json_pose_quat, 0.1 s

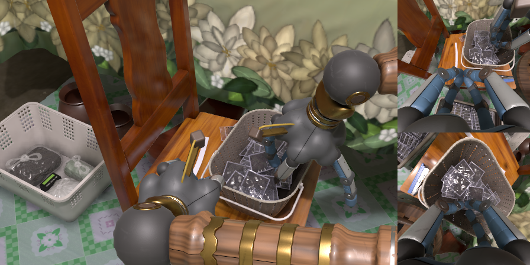R 489 -60 551, 31 -13 -94, -6 -99 12, 13, tips 0 -13 180, 16 1 180, 0 20 179, -140 0 160. L 602 102 596, 17 -78 -60, -73 -51 45, 4, tips 0 12 178, 12 0 179, 0 -12 179, -12 0 179. Camera 339 608 1263, 33 -65 -68, -90 -44 -1
{"right": {"position": [0.489, -0.060, 0.551], "rotation": [0.065, 0.985, -0.018, 0.160], "gripper": 0.013, "thumb": [0.000, -0.013, 0.180], "index": [0.016, 0.001, 0.180], "middle": [0.000, 0.020, 0.179], "ring": [-0.140, 0.000, 0.160]}, "left": {"position": [0.602, 0.102, 0.596], "rotation": [0.372, 0.832, -0.327, 0.251], "gripper": 0.004, "thumb": [0.000, 0.012, 0.178], "index": [0.012, 0.000, 0.179], "middle": [0.000, -0.012, 0.179], "ring": [-0.012, 0.000, 0.179]}}

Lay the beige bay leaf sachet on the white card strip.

{"right": {"gripper": 0.018, "thumb": [0.000, -0.012, 0.179], "index": [0.013, 0.000, 0.179], "middle": [0.000, 0.027, 0.179], "ring": [-0.140, 0.000, 0.161]}, "left": {"gripper": 0.000, "thumb": [0.000, 0.009, 0.177], "index": [0.008, -0.001, 0.176], "middle": [0.000, -0.007, 0.176], "ring": [-0.008, -0.001, 0.177]}}
